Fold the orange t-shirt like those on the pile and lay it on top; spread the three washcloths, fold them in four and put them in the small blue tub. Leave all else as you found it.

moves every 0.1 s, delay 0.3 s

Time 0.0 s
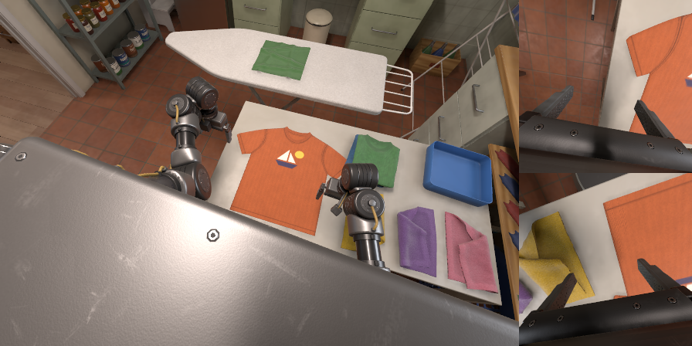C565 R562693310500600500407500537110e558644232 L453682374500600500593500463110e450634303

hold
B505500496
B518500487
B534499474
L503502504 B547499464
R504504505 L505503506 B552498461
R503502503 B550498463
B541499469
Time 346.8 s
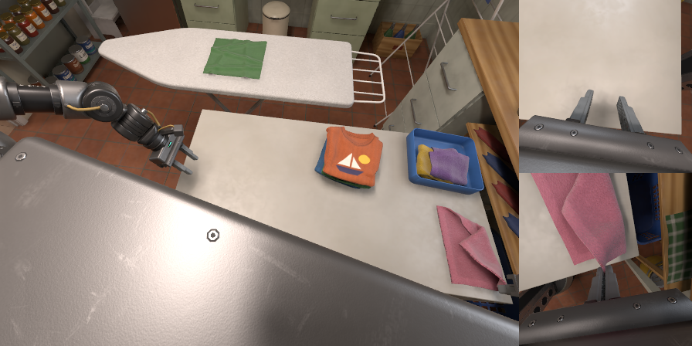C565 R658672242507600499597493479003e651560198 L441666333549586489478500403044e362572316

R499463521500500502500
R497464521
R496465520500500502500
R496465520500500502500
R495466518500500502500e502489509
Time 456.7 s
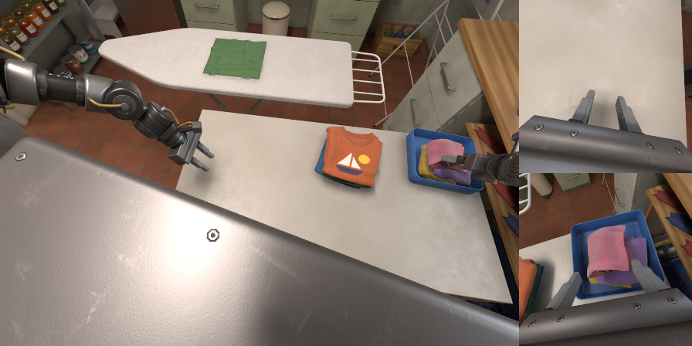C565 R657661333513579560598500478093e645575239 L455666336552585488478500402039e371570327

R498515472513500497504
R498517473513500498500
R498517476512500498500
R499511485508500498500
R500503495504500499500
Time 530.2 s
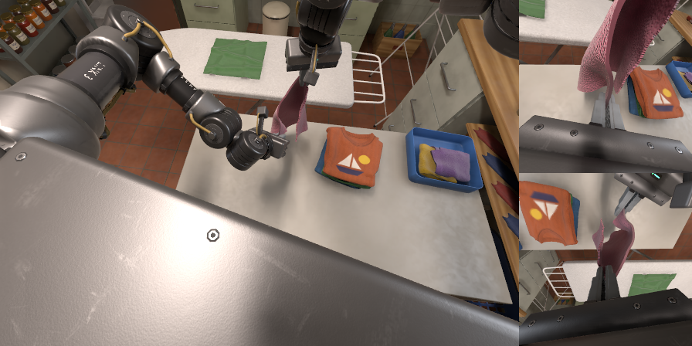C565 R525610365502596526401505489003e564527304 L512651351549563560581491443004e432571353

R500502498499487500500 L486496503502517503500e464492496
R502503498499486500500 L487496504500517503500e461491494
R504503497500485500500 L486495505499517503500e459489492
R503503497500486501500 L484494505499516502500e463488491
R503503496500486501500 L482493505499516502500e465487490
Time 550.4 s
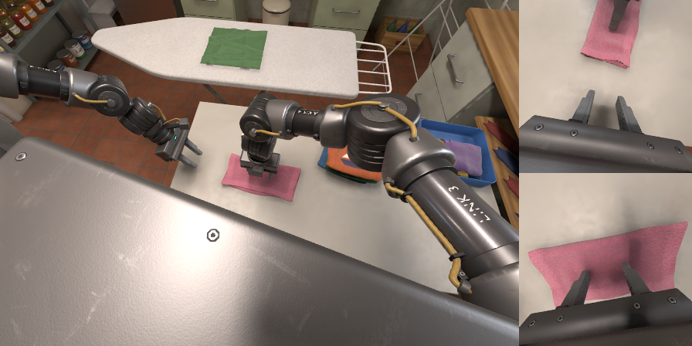C565 R497674330502600507598500478058e545579302 L445665338549586489478500402039e368562325

hold
R501501499500503500500
R501501498500505500500
R501501498500504500500
hold
hold
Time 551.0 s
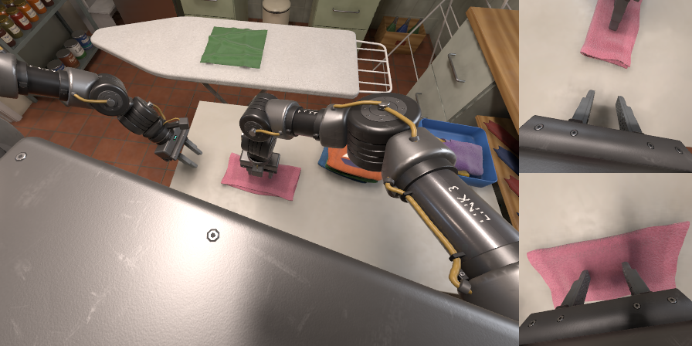C565 R497674330502600507597500477058e545579302 L445665338549586489478500402039e368563325

hold
R500502500
R500504499
R500505499
R501505500
hold
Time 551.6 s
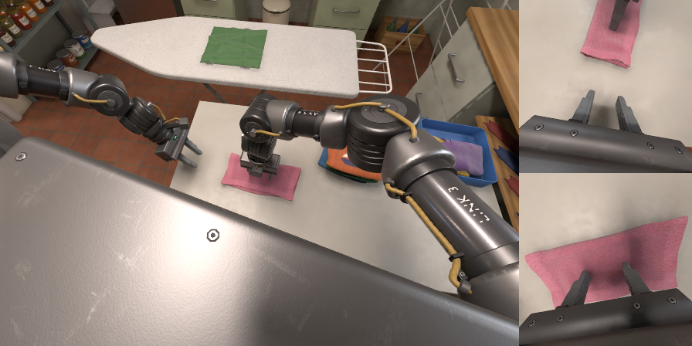C565 R497675329502600507596500473058e545580302 L445665338549586489478500402039e368563326

hold
R500503500500500500494
L501500500
hold
R501502500
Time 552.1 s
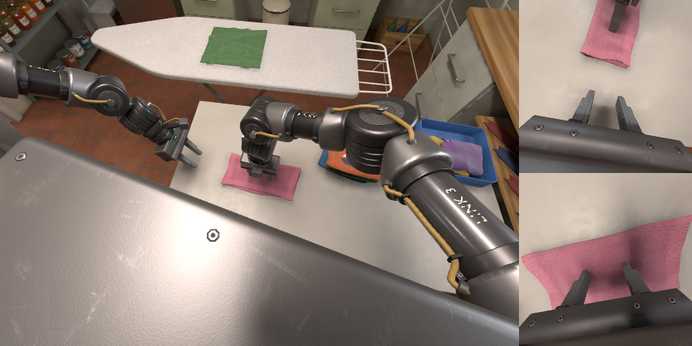C565 R497676329502600507596500474058e545581302 L445665338549586489478500402039e368563326

R501502500500500500493
hold
hold
hold
R500503500500500500493
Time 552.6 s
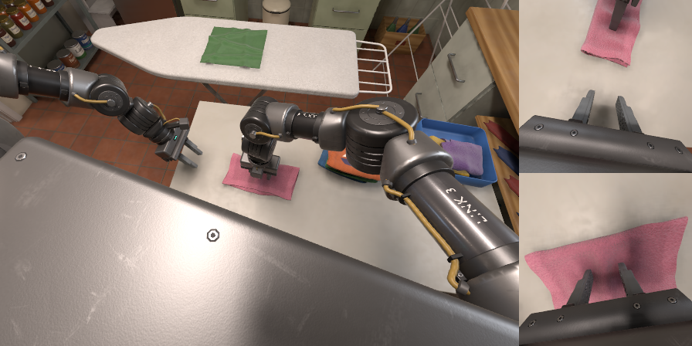C565 R497676329502600507596500474046e545581302 L445665338549586489478500402039e368563326

hold
hold
R500502500500500500493
hold
hold
hold
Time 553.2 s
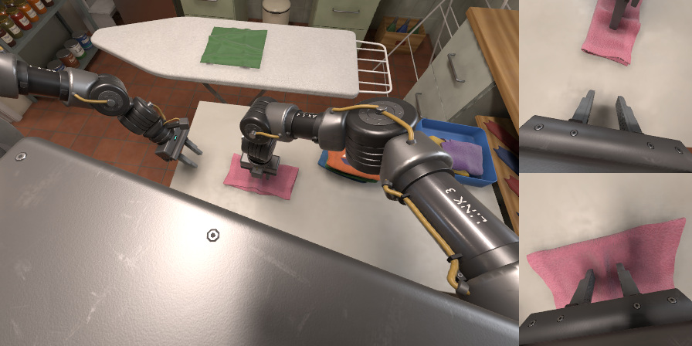C565 R497676330502600507596500474034e545581302 L445664338549586489478500402039e368563326

R501503500500500500493
hold
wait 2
R500502500500500500493
hold
hold
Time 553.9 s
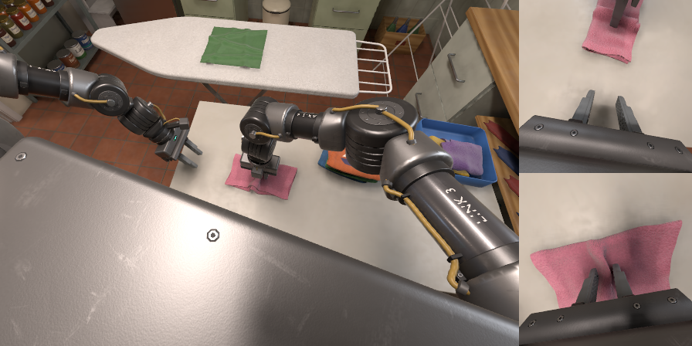C565 R497676330502600507596500474027e545581302 L445664338549586489478500402039e368563326

hold
R501503500500500500493
hold
hold
hold
R501503500500500500492
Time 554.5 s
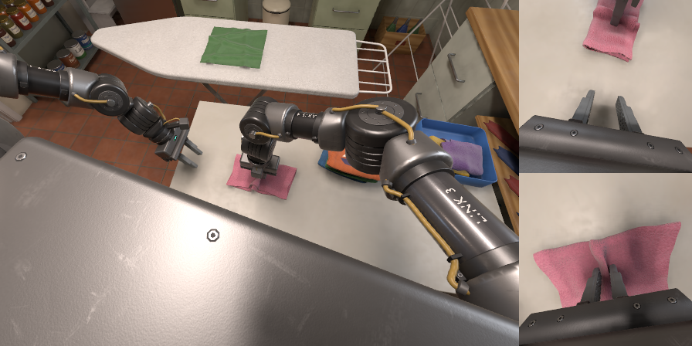C565 R497676330502600507597500474017e545581302 L445664338549586489478500402039e368563326

R501503499500500500492
R501503500500501500493
R501503500499501500493
R501503500499500500493
hold
R501503500
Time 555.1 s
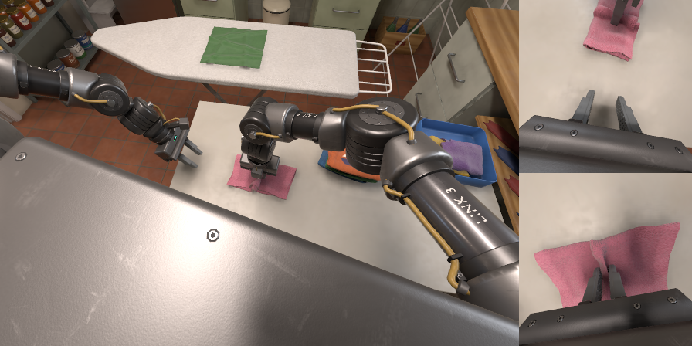C565 R497676330502600507596500474014e545581302 L445664338549586489478500402039e368563326

hold
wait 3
R501491500
R502479500
R502471502500500500494 L500500500
R502468501500500501495
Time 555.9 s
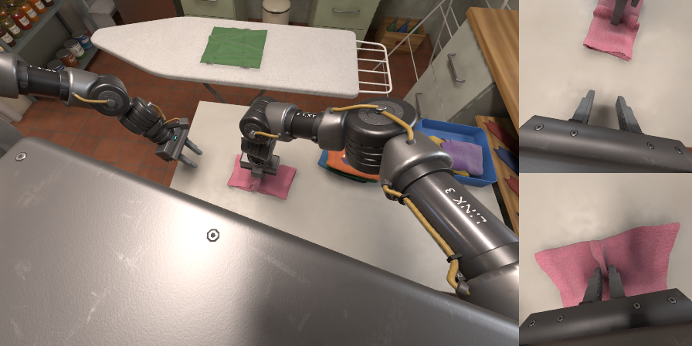C565 R497676329502600507596500474012e545581302 L445664338549586489478500402039e368563326

R503467502499500501495
R504467502498500500500e506473506
R505467503498500500500e505469506
R506467503498500500500e505464506
R508466504497500501500e506462506
